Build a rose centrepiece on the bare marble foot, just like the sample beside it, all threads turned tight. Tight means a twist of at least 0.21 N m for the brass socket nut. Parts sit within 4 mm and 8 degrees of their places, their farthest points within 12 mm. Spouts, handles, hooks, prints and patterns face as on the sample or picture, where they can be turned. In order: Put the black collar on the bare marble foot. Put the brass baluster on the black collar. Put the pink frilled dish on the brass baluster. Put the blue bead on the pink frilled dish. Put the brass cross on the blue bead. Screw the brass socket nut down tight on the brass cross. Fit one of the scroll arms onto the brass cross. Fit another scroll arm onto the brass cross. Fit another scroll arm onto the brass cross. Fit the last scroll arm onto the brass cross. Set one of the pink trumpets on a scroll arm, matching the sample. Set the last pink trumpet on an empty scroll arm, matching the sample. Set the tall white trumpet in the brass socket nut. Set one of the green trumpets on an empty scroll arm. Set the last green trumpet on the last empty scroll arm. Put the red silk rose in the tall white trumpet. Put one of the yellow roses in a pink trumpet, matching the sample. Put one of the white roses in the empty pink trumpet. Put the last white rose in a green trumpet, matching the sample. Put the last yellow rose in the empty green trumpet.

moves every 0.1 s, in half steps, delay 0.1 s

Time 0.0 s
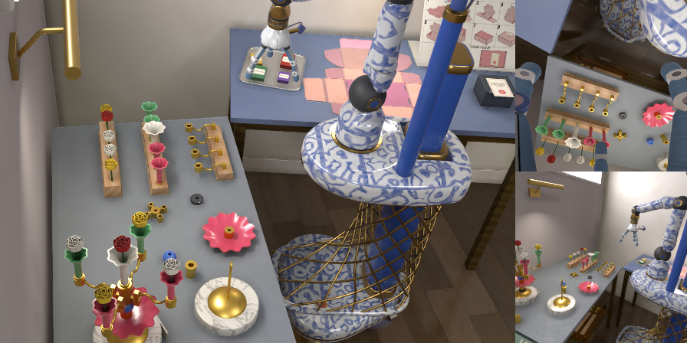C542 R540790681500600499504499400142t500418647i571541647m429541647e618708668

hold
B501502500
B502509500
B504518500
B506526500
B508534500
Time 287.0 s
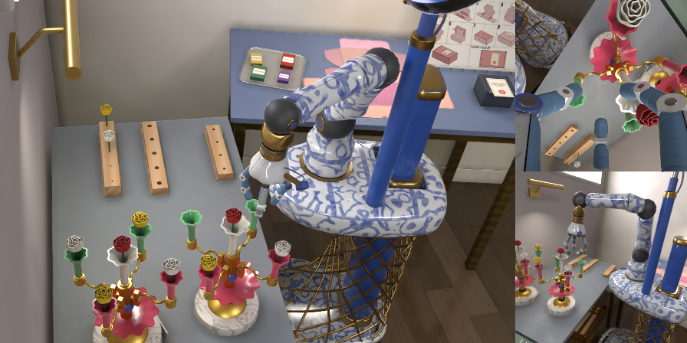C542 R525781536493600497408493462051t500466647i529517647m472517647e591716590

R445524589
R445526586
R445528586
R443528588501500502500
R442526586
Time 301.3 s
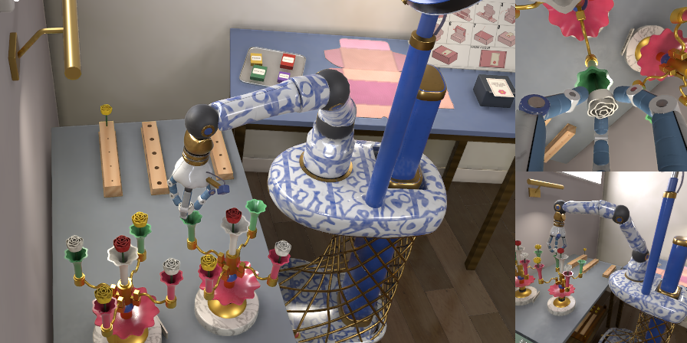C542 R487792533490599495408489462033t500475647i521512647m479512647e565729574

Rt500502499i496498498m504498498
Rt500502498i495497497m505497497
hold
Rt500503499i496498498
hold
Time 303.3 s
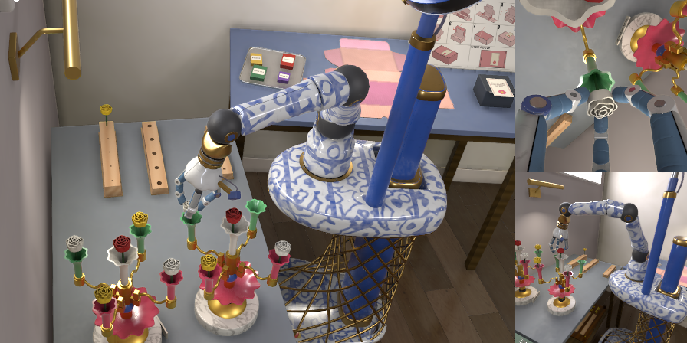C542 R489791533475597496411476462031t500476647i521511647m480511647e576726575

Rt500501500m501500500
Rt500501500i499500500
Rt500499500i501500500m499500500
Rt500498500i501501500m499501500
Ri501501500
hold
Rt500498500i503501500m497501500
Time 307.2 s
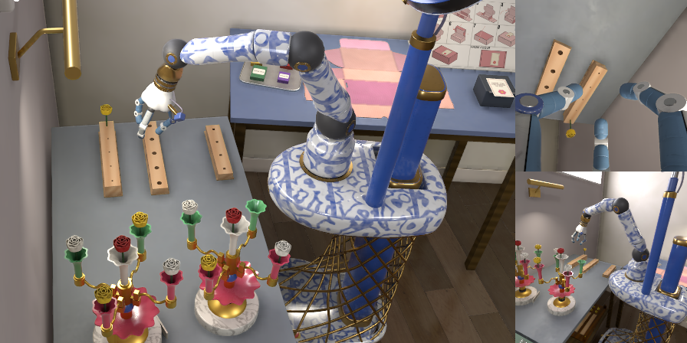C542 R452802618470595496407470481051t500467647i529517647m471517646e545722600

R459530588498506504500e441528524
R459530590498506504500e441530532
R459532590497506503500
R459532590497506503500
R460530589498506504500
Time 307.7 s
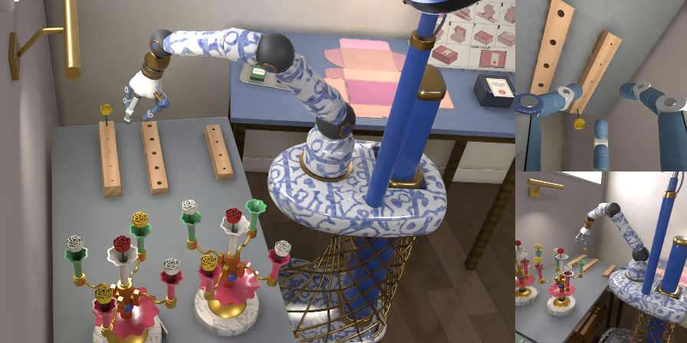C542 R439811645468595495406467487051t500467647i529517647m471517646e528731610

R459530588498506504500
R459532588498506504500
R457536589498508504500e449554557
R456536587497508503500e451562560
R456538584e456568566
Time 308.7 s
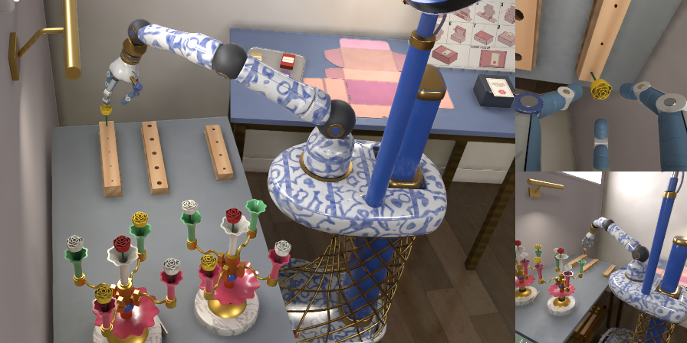C542 R419831685465594495406465496051t500467647i529517647m471517646e507763643

R493514501
hold
hold
R494508500
R492520499
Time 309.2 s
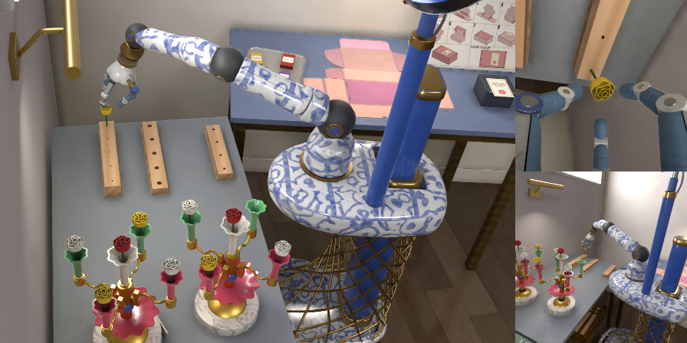C542 R417834686464593495407464496051t500467647i529517647m471517646e506765643

R489530499
R487534498
R487530498
R490524498
R494512500
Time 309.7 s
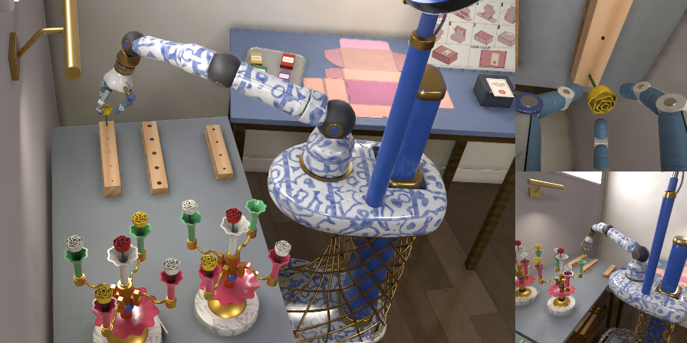C542 R414843685465593495407465496051t500467647i529517647m471517646e504772646

hold
hold
Rt500503500i497498500m502499501
Rt500505500i495497500m504498501
Rt500505500i495497500m504498500
Rt500505500i494497500m505497500
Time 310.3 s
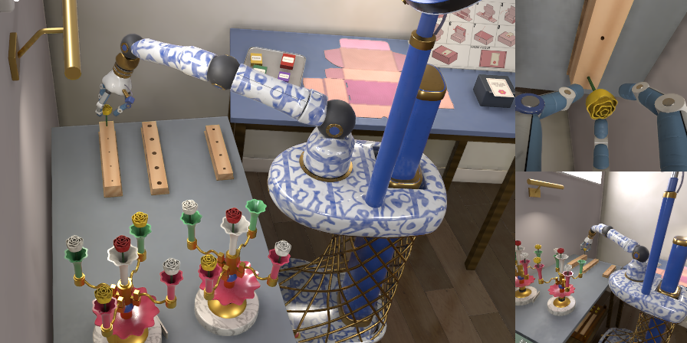C542 R413843685465593495407464496045t500470647i526515647m473516647e504772646

Rt500505500i494497500m505497500
Rt500505500i494497500m505497500
Rt500505500i494497500m505497500
Rt500501500i498499500m505497500
Rt500503499i495497498m504497498
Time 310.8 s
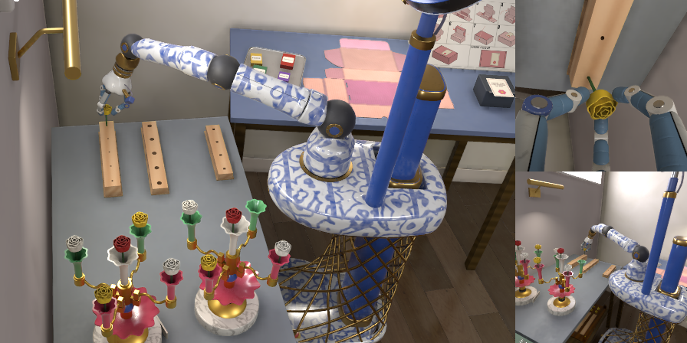C542 R413843685465593495407464496032t500476647i520512648m479512648e504772646

Rt500504498i494496497m505497497
hold
hold
Ri495497498
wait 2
R500486500
R500470500
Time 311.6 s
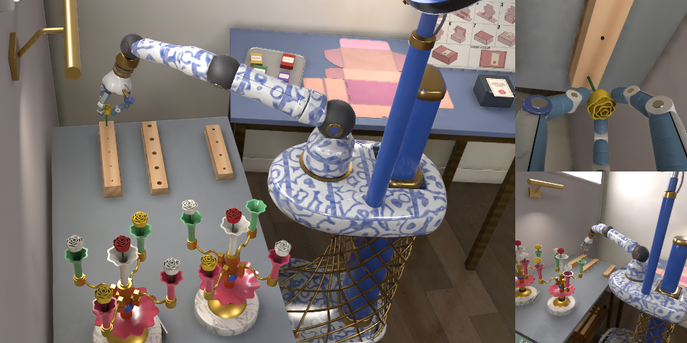C542 R413843685465593495407464496030t500477647i519511647m479512647e504772646

R500458500
R502452499
R503450497
R508450491
R517448480
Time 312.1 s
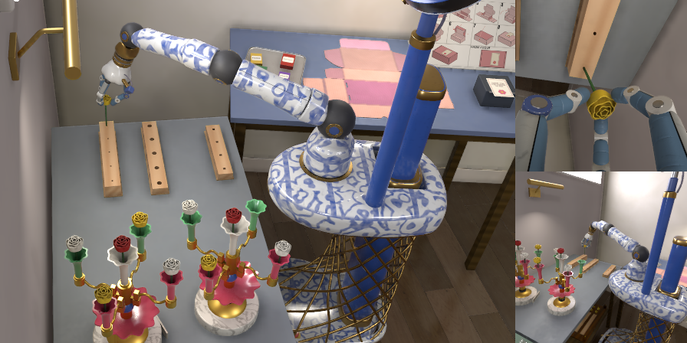C542 R414829684464593495407464496030t500477647i519511647m479512646e506765645

R527446467e514440451
R536448456e521432438
R542448448
R553450439
R559452431499500498500
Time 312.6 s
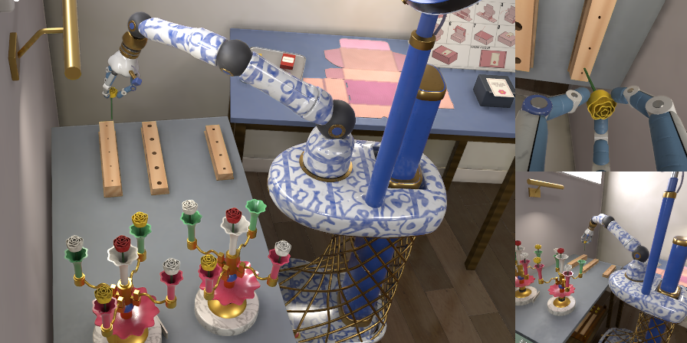C542 R423816674464593495407464496030t500477647i519511647m479512646e514745629

R561452424
R563456423
R564460421e567440440
R564460424e571446447
R564462421499500498500e577450458
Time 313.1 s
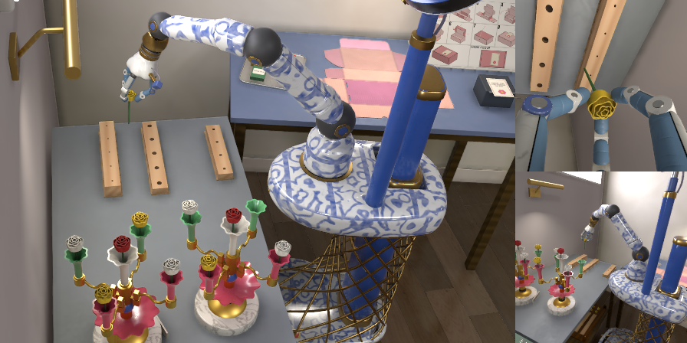C542 R440804653463593495407463496030t500477647i519511647m479512646e533726613

R566462420
R566462420
R564464421
R564462421
R563462420e587468507
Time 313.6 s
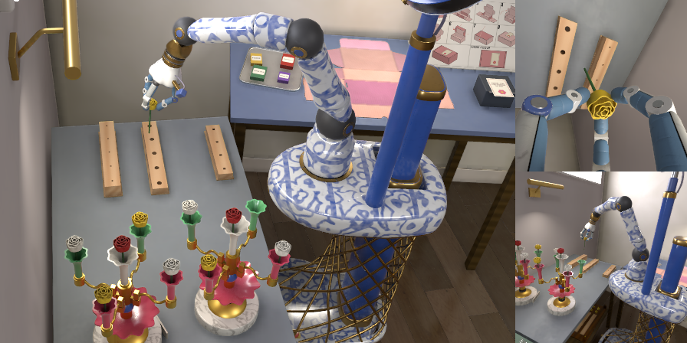C542 R458794632463593494407463497030t500477647i519511647m479512646e558714608

R565462419499500498500e586470524
R566462420m503498499e582472569
R566464423499500496500e563478638
R561466427e532494654
R558464427500500500500
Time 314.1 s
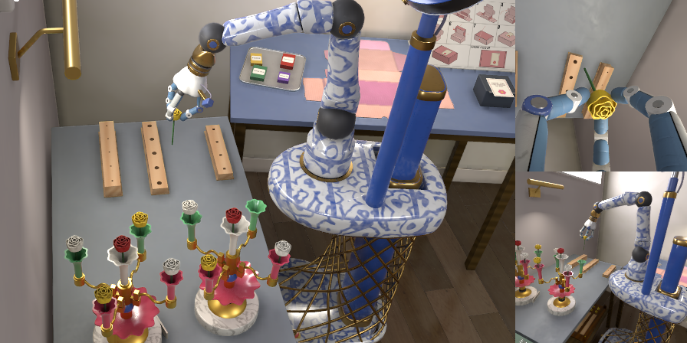C542 R477785609465594493406465496030t500477647i519511647m479512646e576708634

R563460423498500501500
R567460419
R564462421
R563462420
R566462417
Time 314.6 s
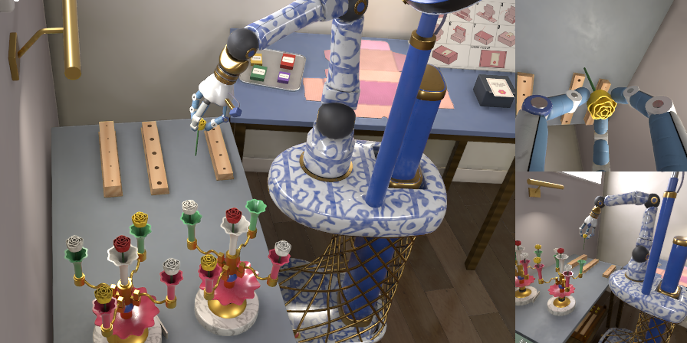C542 R496774587465593493407464496030t500477647i519511647m479512646e581709643

R565464419
R565464419499500498500e495498485
R566468417
R565470419
R563478423497500500500
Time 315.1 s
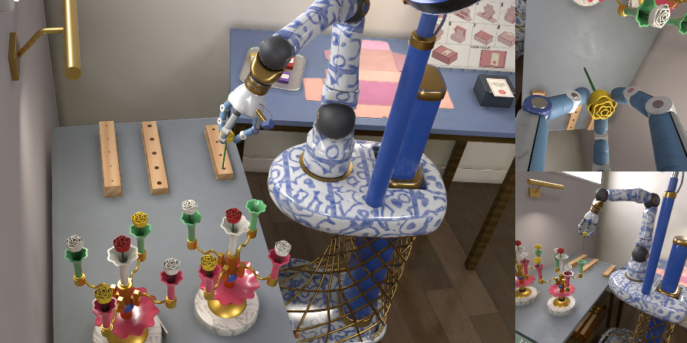C542 R514765565465593493407465496030t500477647i519511647m479512646e581708637

R560484425
R553494436
R545504445
R535514457
R525524471
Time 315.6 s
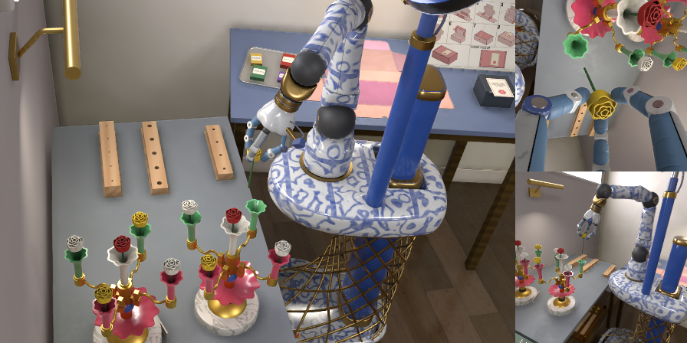C542 R527764549465593493407464497030t500477647i519511647m479512646e581707628

R513530484
R505528493
R502518499
hold
hold
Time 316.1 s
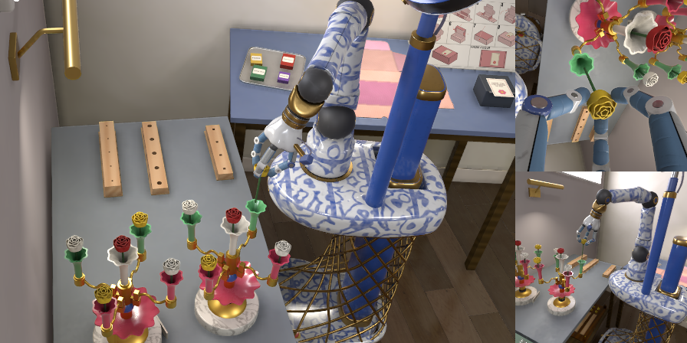C542 R530770546465593493407464497030t500477647i519511647m479512646e581707627

R498512501500500497500
R499526498t500503499i496498498m502498499
R499540498500500497500i497498498
R499552498t500502499m502499499
R500552500502500499500i498499499
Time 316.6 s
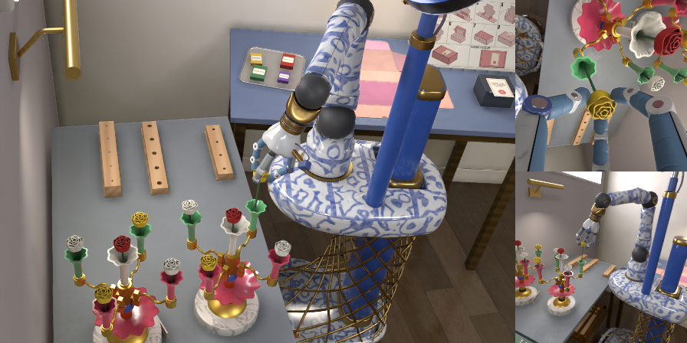C542 R530777546467594493406466497030t500477647i519511646m479512646e581707625

R500548500m502499500
R501544502502500499500i499499500
R501540502502500499500t500501500m502499500
R501530502502500499500
R500520503
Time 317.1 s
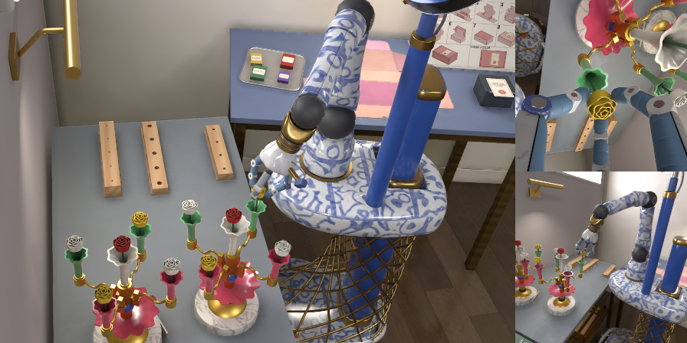C542 R530789546467594495406467496031t500476647i520511647m478512647e581707621

R501510502
R501504502498500501500
hold
hold
hold
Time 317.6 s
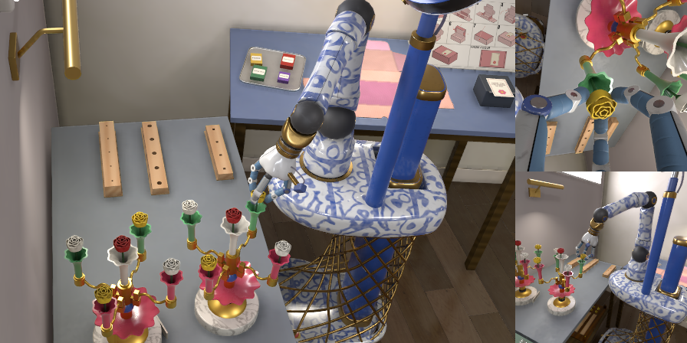C542 R530791546467594494406467497032t500476647i520511647m478512647e581707621

Rt500501500i499500500m501500500
Rt500501500i499500500m501500500
Rt500499500i501500500m499500500
Rt500498500i502501500m498501500
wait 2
Ri501501500
Rm501500500
Rm501500499
